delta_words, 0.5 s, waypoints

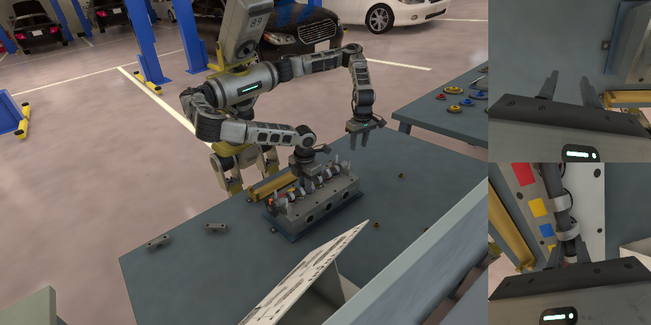R 130 642 716, 1 100 0, 55 -1 -84, 21. L 391 636 935, 0 100 0, -95 0 -32, 43. Base. Camera 758, -8 57 82, 99 14 0

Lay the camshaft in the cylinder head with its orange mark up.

R up 5 away 1 tipaway 0 close 21 L right 0 B500500500
